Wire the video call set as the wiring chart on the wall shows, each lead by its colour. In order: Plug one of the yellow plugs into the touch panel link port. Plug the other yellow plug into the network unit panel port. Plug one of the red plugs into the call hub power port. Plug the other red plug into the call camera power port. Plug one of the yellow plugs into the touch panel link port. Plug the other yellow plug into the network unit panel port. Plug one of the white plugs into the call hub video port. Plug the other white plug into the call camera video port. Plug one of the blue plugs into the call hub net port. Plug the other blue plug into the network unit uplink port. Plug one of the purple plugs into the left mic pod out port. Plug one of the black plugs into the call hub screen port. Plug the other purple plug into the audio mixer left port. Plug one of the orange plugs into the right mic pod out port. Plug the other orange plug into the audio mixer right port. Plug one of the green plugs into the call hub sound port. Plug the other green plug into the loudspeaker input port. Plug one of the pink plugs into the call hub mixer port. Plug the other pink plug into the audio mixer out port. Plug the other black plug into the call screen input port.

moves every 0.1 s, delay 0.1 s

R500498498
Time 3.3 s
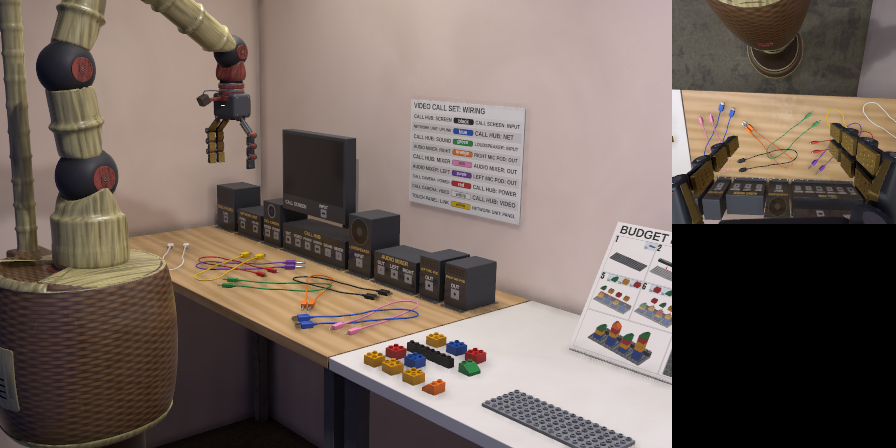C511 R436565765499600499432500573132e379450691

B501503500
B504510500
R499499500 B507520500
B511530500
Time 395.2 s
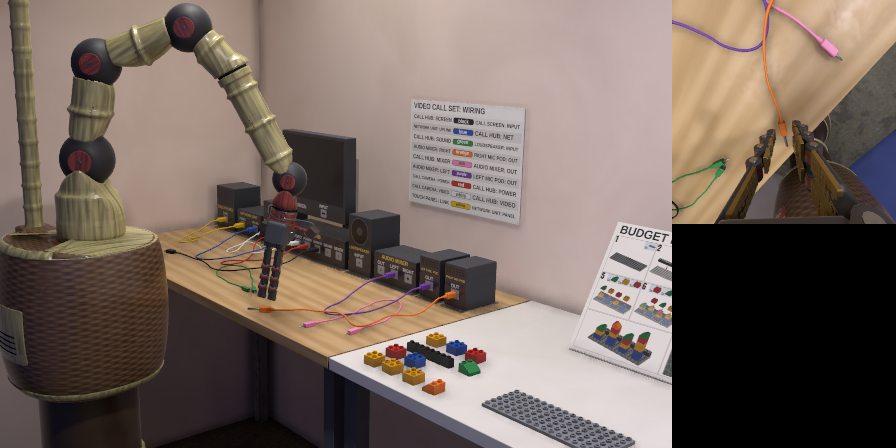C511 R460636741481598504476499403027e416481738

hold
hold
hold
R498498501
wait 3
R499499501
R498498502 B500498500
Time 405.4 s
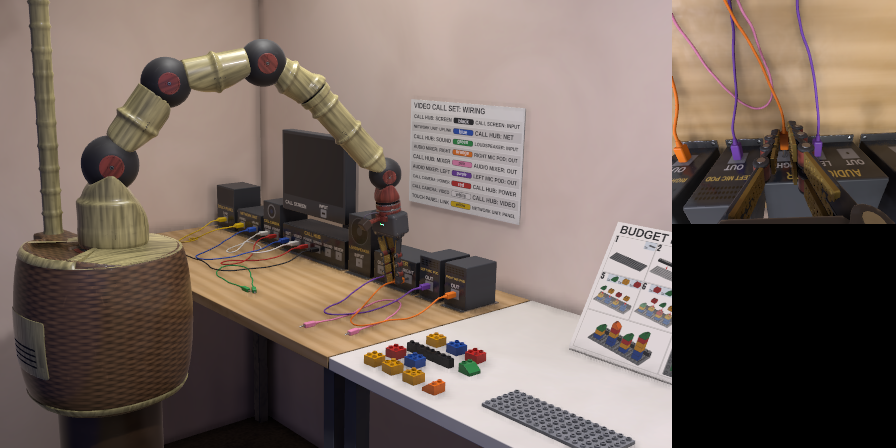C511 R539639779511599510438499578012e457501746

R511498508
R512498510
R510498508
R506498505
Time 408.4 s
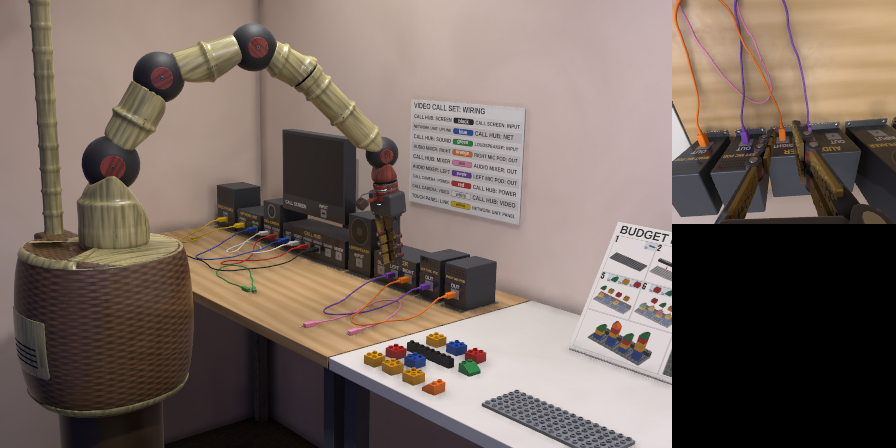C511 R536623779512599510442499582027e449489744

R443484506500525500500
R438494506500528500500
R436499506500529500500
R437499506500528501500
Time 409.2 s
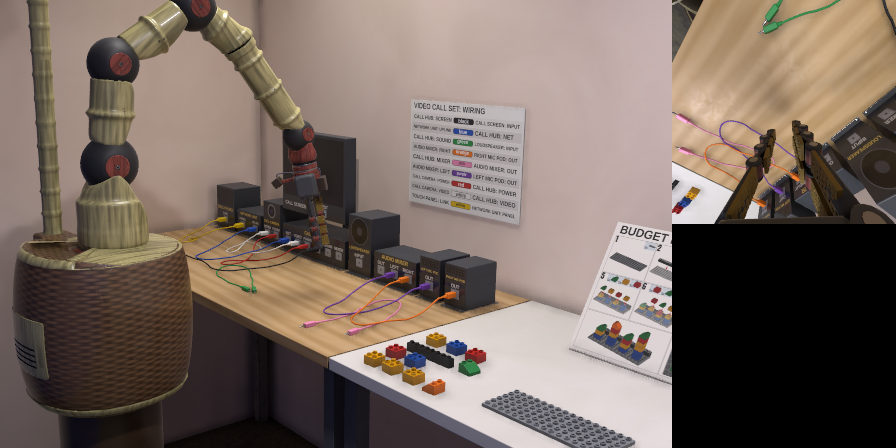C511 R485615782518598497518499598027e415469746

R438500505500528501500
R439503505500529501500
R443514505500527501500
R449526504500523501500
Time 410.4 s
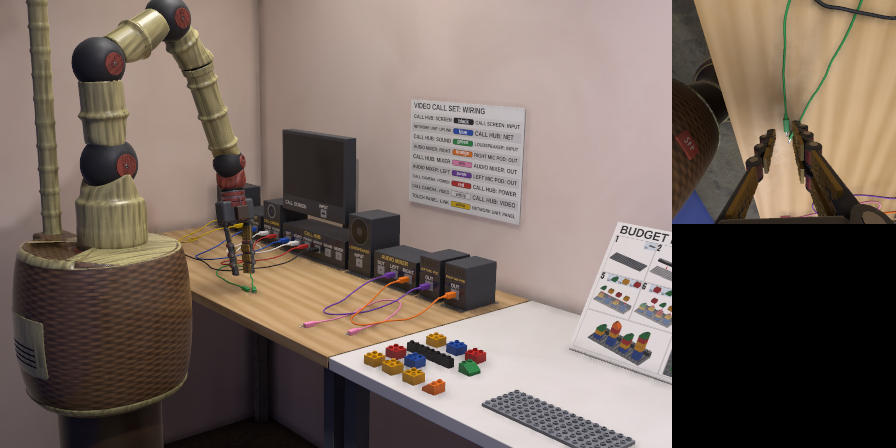C511 R437636786511598485581500558027e401476756

hold
hold
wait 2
R501499498
R502500498
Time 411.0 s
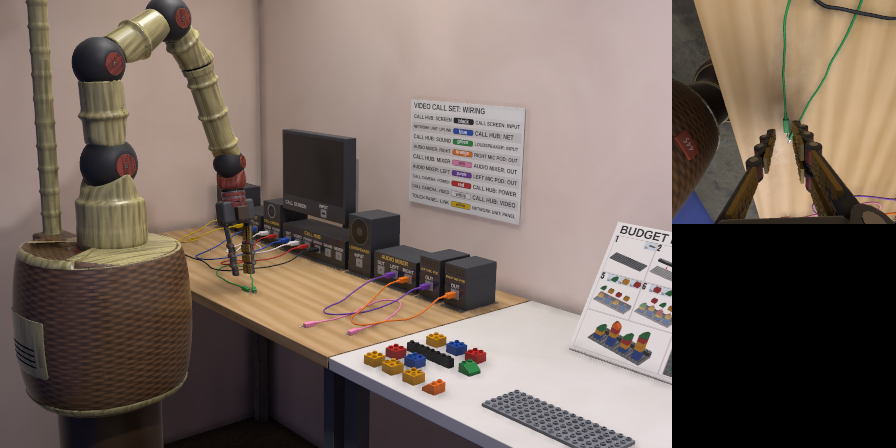C511 R438636786511598485581500558027e401476756

hold
hold
R500498499
R499498499500500500497
R496498504503499502500
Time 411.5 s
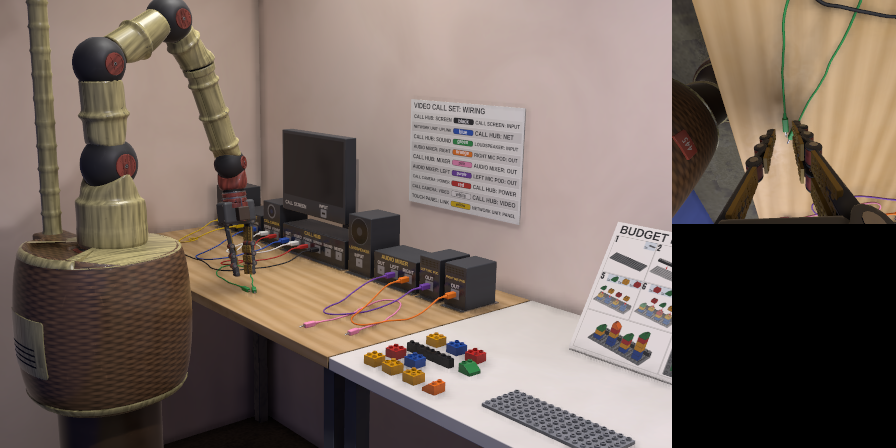C511 R438636786511598485581500558027e401476756

R493497512508498506495
R492496514510498507500
R494496512508499506500
R496498507505499504500
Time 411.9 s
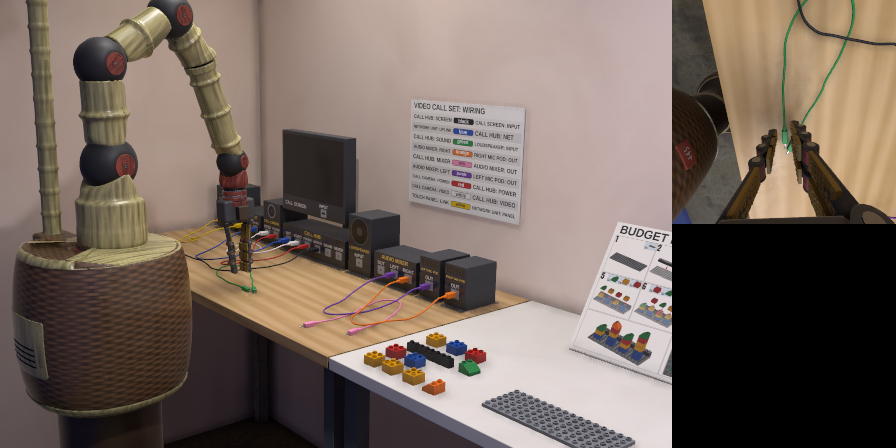C511 R435635791504600495580500560022e402474756

R499500502
hold
hold
R500513498501500500494
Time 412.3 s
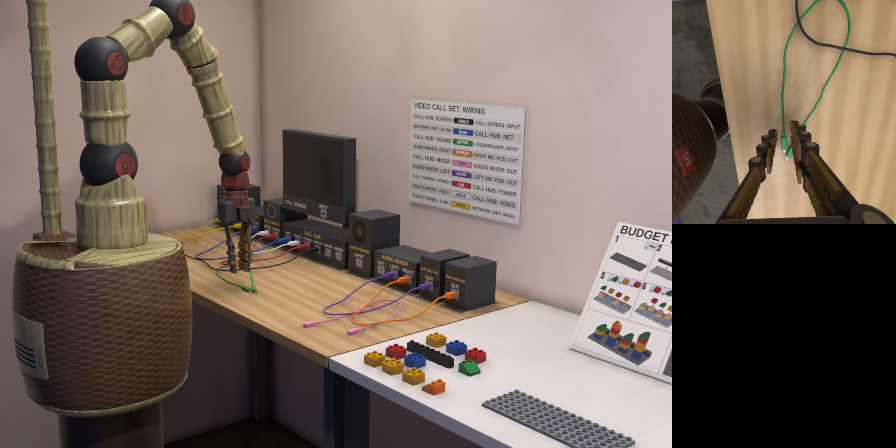C511 R435636792501600498580500561022e403474756

R500526498
R500527497
R501519499501501500500
R499510498
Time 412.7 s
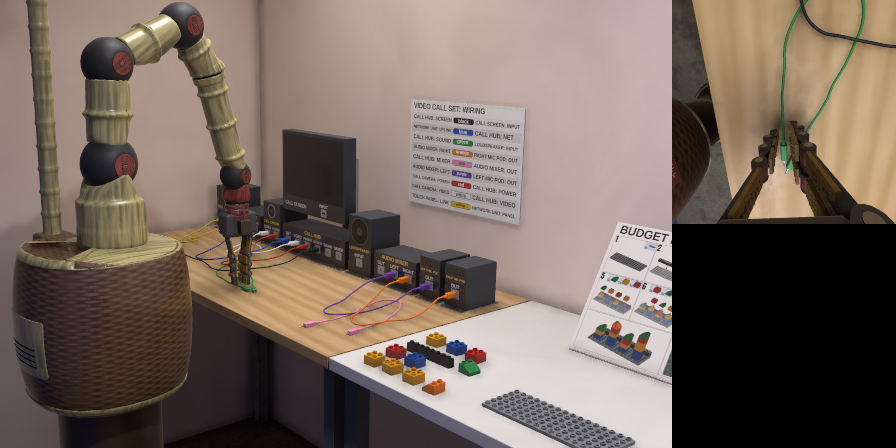C511 R435645792501600498580500560016e408479760

hold
hold
R500499499500499500484
hold
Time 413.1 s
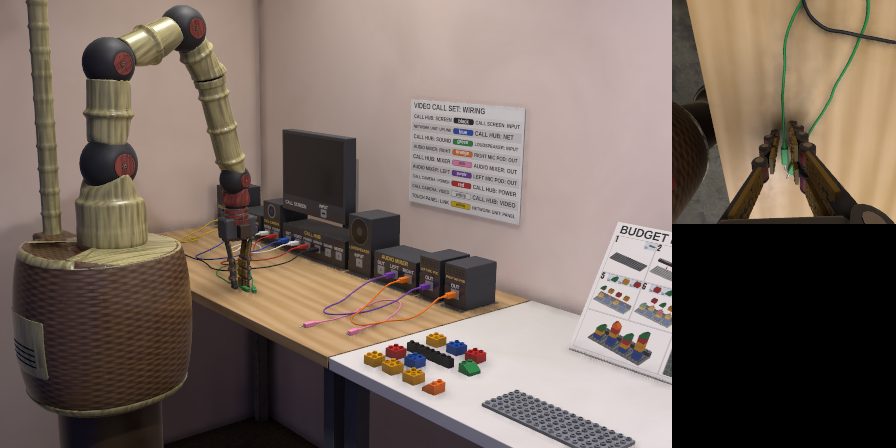C511 R435647792501600499580500560015e409481761

hold
hold
hold
hold
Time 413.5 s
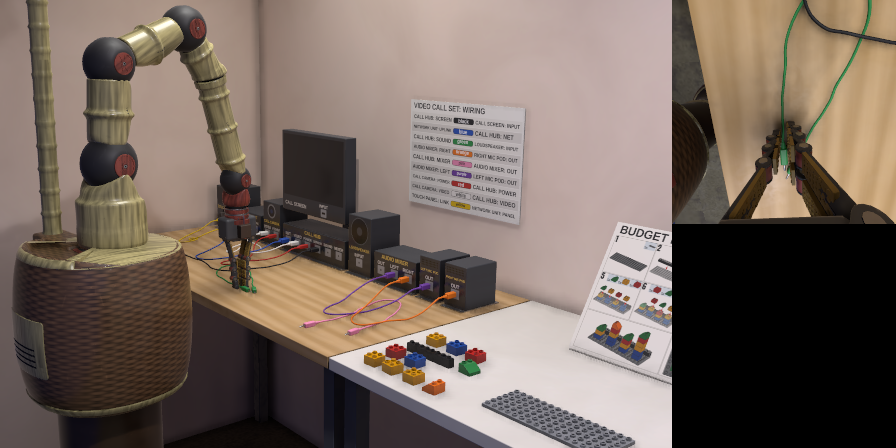C511 R435647792501600499580500561005e409481762

hold
hold
hold
hold
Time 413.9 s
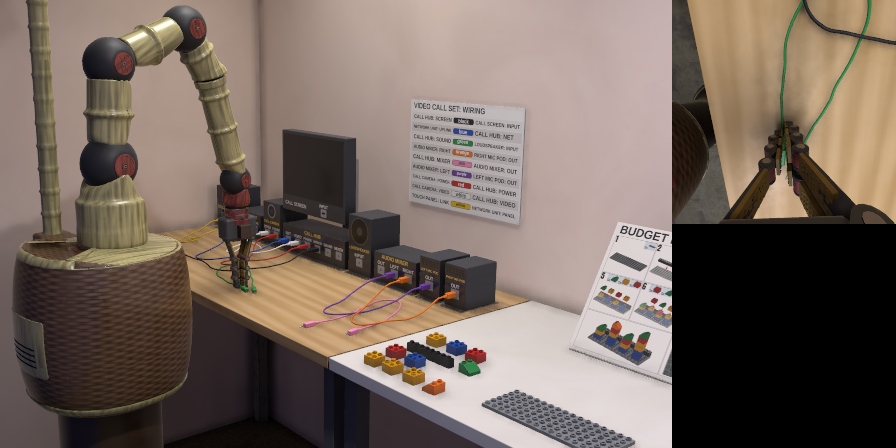C511 R435647792501600499580500561002e409481762

R499498498500501500500
R493497493500502500500
R488497488500503500500
R487497486501503500500
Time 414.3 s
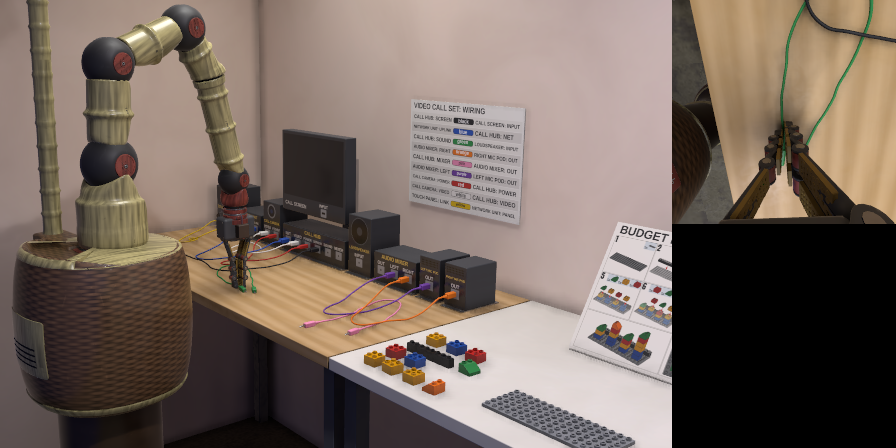C511 R433647791501600499581500559002e408481761

R490497489501503500500
R495498494
R499498498
hold
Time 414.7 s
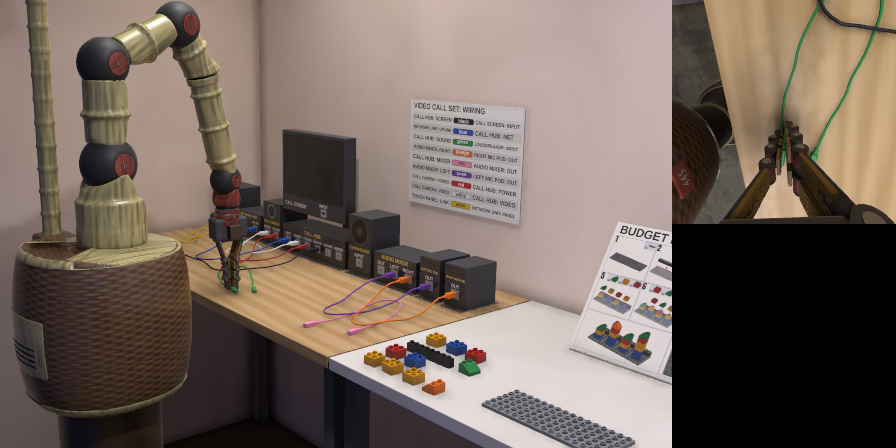C511 R429646787501600500583499556002e406479759

hold
hold
R499499499500500500522
hold
hold
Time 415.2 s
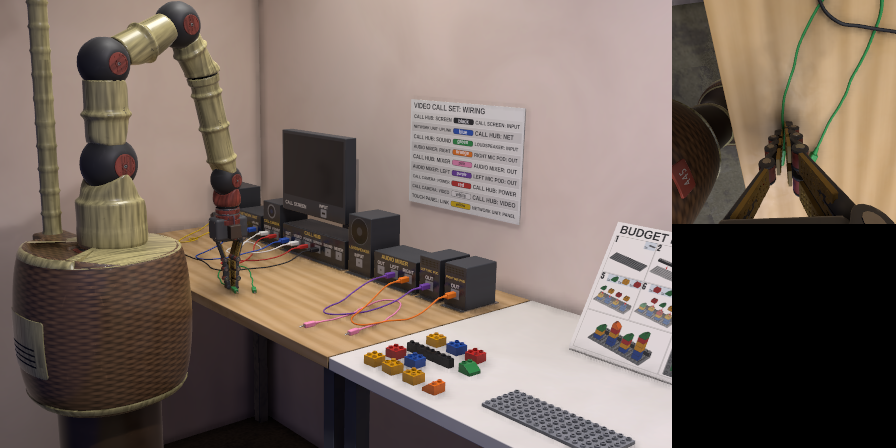C511 R429646787501600499583500556002e406479759

hold
R500498498
hold
hold
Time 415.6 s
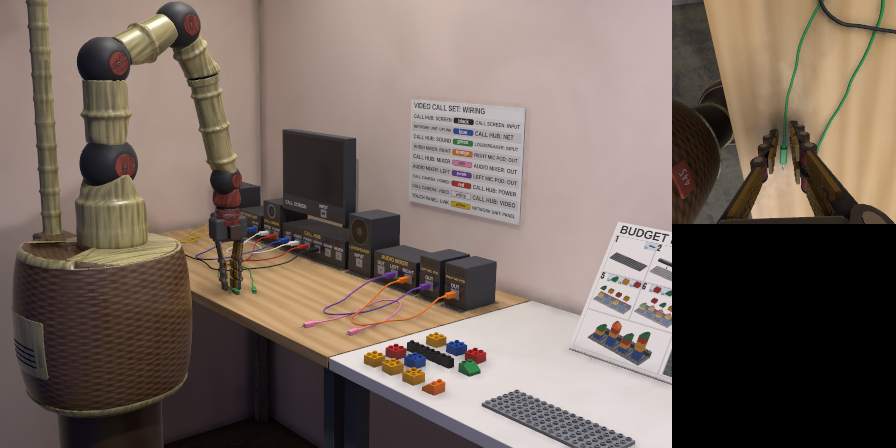C511 R429646787501600499583500556022e406479759

hold
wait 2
R500486499
R501475497498500499503
R504475492494501496503
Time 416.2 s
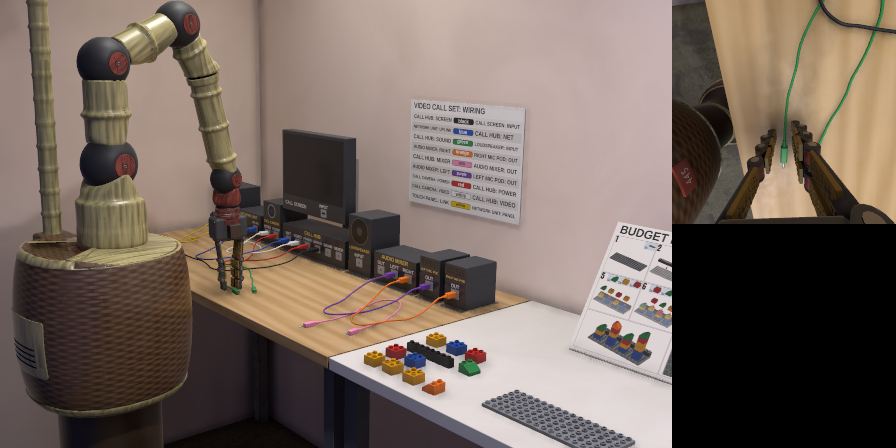C511 R429644787501600499583500556024e405478758

R506481488491501494500
R507488489491501494500
R506493491492501495500
hold
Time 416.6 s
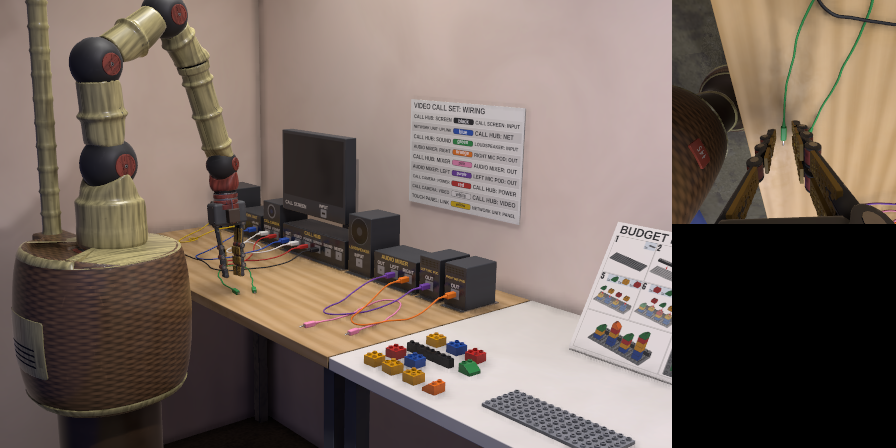C511 R432636783508599489583499555027e399474754

R501499497
hold
hold
hold
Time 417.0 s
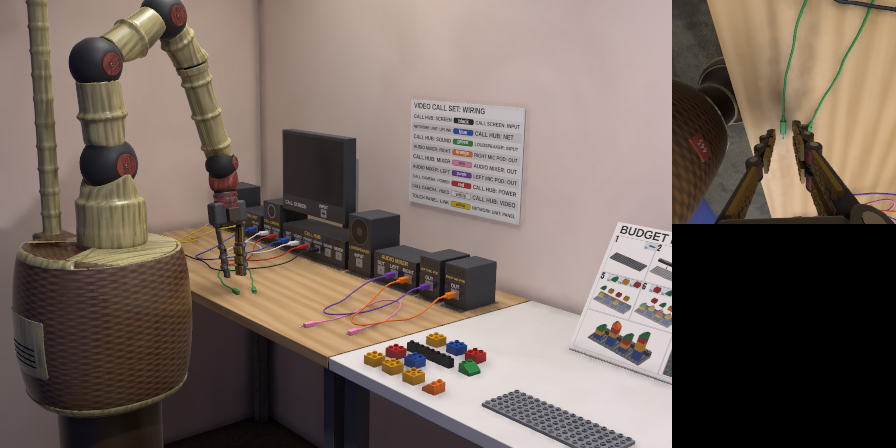C511 R433636782510598485584500555027e399474754

R500512498499503500493
R500524498499506500500
R500526498
R500518498500502500500
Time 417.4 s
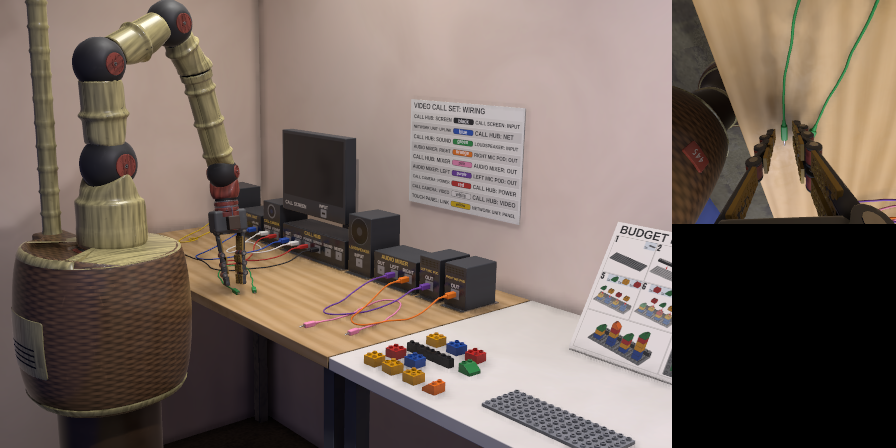C511 R433643782509598483586500550027e401478758

R499508498
R499502498501500499474
hold
hold
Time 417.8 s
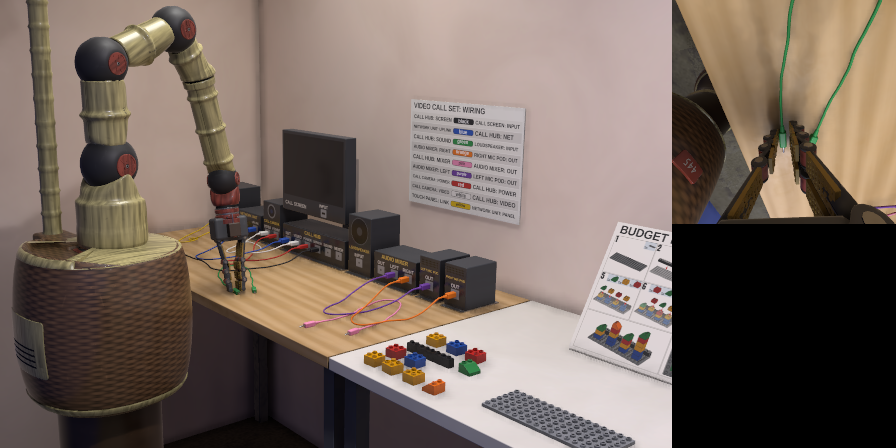C511 R433646782511598484587499549013e403482760

hold
hold
hold
R499498498
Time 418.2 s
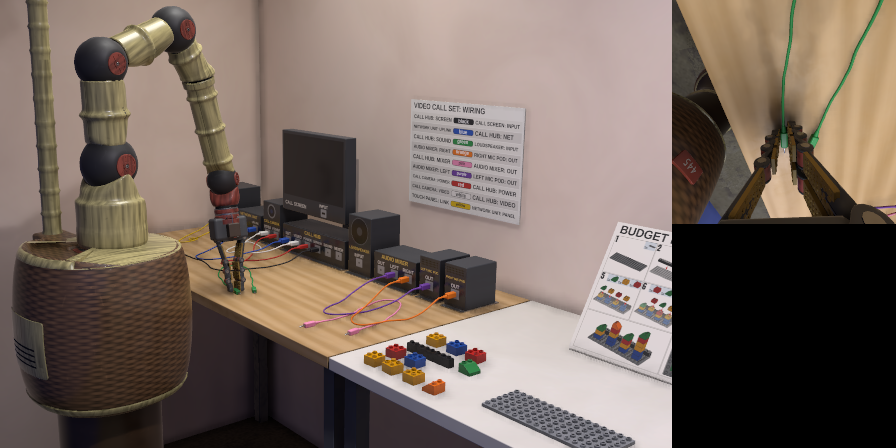C511 R433646782511598484587499549011e403482760

R499484497
R502469495
R515462483
R528465468
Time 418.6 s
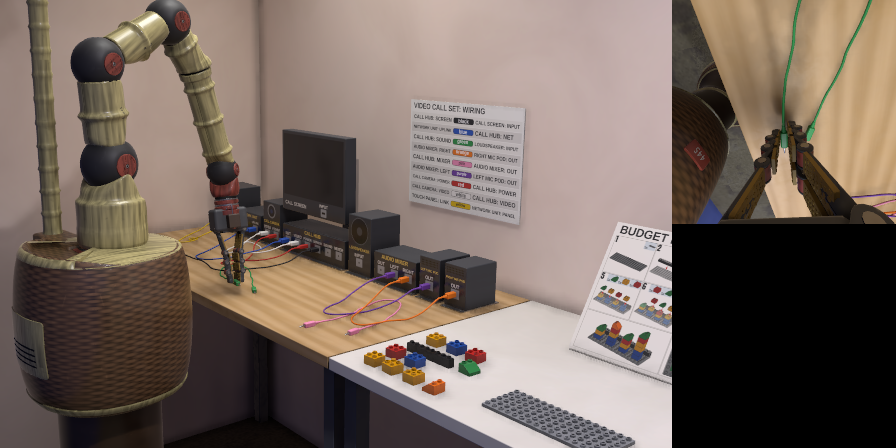C511 R434638781511598484587499550011e400477756

R538471458
R542474455
R542472455498498499500
R540467458498493499500
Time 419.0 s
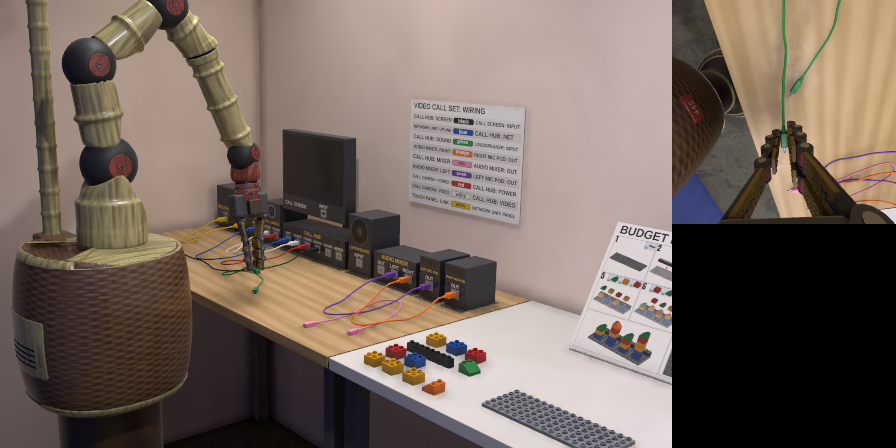C511 R450626763509598485587500550011e402469742

R533457469498483499500
R524447483498474499500
R514443498498468499500
R507444507498466499500
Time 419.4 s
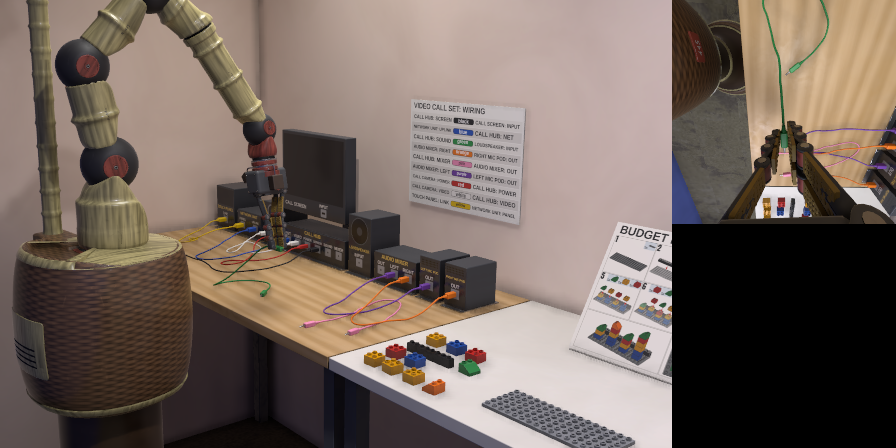C511 R463607753514598488568499573011e396460731

R505445511499465500500
R505445512499465501500
R505445511499465501500
R505445510500464500500
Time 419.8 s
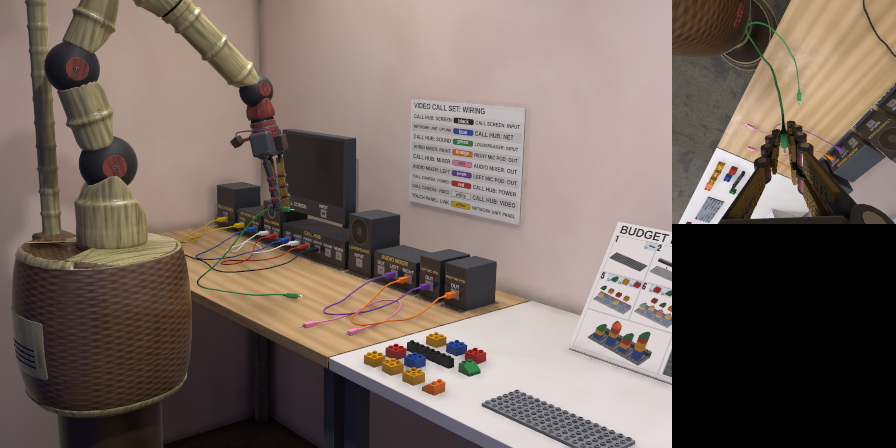C511 R465584758519598495523500597011e381453722

R505445510500464500500
R505445510499465500500
R506445510499465500500
R506445510500464501500
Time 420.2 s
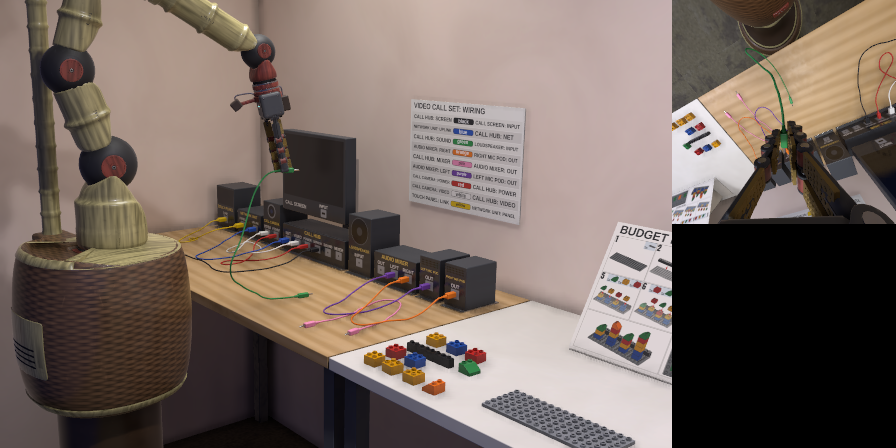C511 R468560763519598505470501595011e370450717

R506445511500464501500
R506445511500465500500
R505442509500470500500
R504439506500477500500
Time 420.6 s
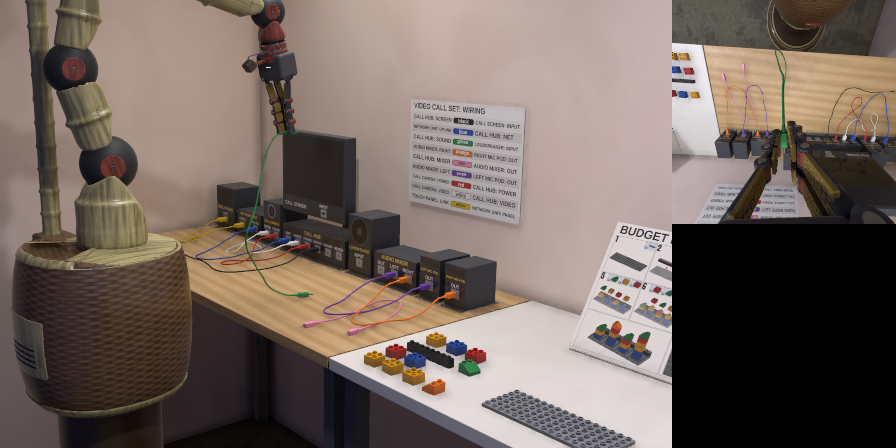C511 R470537768513598514427500568011e368448716

R502441504500485500500
R500445502500492500500
R500447500
R500448500
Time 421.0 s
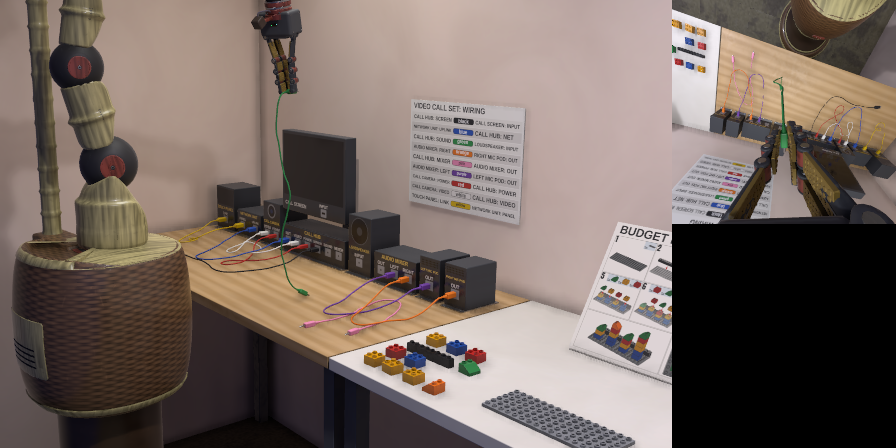C511 R471513769511598516415501553011e368447716

R500449500
R499453499
R499462499
R499473499
